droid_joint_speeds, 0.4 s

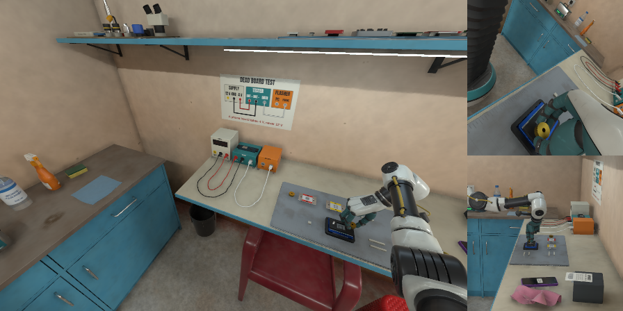R joints 51 33 46 58 -109 -99, 504 -431 61, 0 0 -100, 7 100 0, 19, tips 15 30 124, 24 63 125, 6 64 125, -10 43 56, -22 42 51. Torso joints 412. Base. Camera 85 -2 653, 82 4 -57, 4 -100 0

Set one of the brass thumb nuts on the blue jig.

[0.00, 0.00, -0.01, 0.00, 0.01, 0.00, 0.96, 0.000, 0.000, 0.000, 0.000, 0.000, 0.000, 0.000, 0.000, 0.000, 0.000, 0.000, 0.000, 0.000, 0.000, 0.000, 0.000, 0.000, 0.000, 0.000]
